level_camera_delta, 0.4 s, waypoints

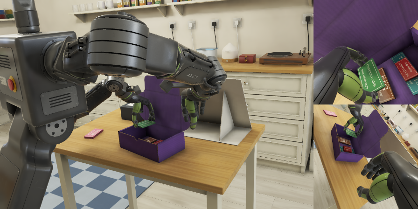R 75 313 834, -3 98 21, -17 -22 96, 26, tips 15 26 124, 21 67 126, 3 67 125, -12 68 121, -28 70 110. L -88 425 1171, 2 100 2, -70 3 -71, 72, tips 14 -5 124, 23 -95 127, 6 -90 126, -10 -42 56, -22 -42 51. Base. Camera 1335, -2 29 96, 100 8 0

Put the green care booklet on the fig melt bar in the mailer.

R500500500t500501500i501500500m500500500 L496539498500500500485t500488500i500501501m500512498r500500500l500500500 B500500500
